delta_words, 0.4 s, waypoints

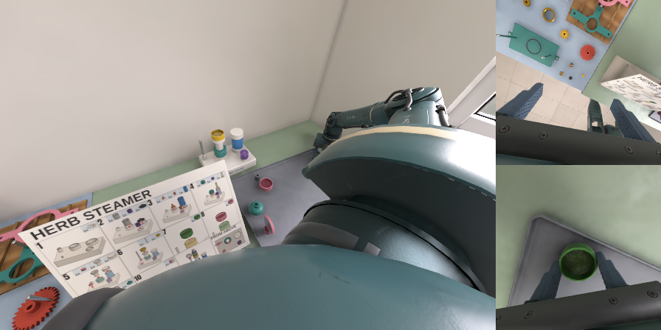R 352 548 579, -1 100 0, 90 1 -43, 55. L -547 143 -32, 0 100 0, 73 0 68, 110. Base. Head -43 46. Camera 578, 0 72 70, 100 0 0

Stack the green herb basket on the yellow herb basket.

R left 12 up 9 away 1 close 4 L right 0 B500500500
